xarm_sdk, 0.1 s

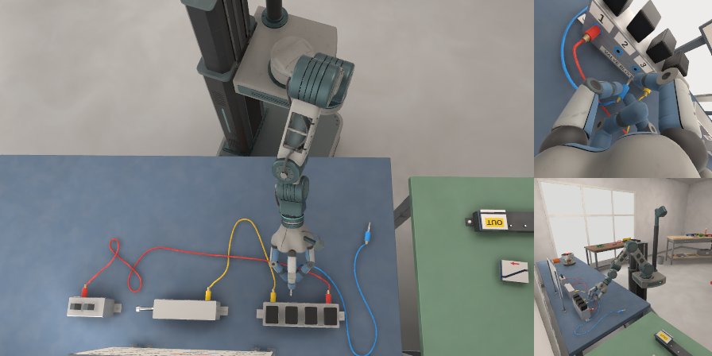R 274 -614 50, 25 -74 -62, -95 -32 0, 9, tips 0 -15 158, 37 0 157, 0 14 157, 24 0 99. Base. Camera 307 -721 1292, -15 27 -95, 94 35 -5
arm.set_servo_cartesian([274.5, -614.1, 49.8, -179.6, -51.8, -71.6])
arm.set_gripper_position(48)
arm.move_thumb(0.0, -14.5, 157.9)
arm.move_index(36.6, 0.0, 157.4)
arm.move_middle(0.0, 13.6, 156.9)
arm.move_ring(23.7, 0.0, 98.6)
base.move(0.0, 0.0, 0.0)

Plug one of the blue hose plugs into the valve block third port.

arm.set_servo_cartesian([279.3, -627.4, 49.6, -179.6, -51.8, -70.8])
arm.set_gripper_position(0)
arm.move_thumb(0.0, -13.3, 156.8)
arm.move_index(36.4, 0.0, 158.0)
arm.move_middle(0.0, 10.0, 155.2)
arm.move_ring(23.7, 0.0, 99.4)
